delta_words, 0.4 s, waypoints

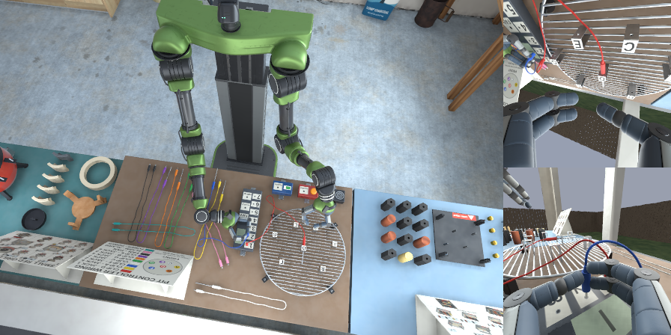R -18 1464 315, 78 2 -63, -63 -8 -77, 4, tips 0 -12 126, 12 8 129, -12 9 130. L 244 1348 333, -44 70 -56, 89 26 -38, 23, tips 0 21 129, 12 -20 131, -12 -20 131. Base. Camera 2389, 0 91 41, 100 0 0

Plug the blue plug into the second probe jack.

R right 2 down 5 near 1 tipaway 0 close 4t500508495i500493496m500492496 L right 0 tipaway 0 close 1t500500500i500499500m500500500 B500500500
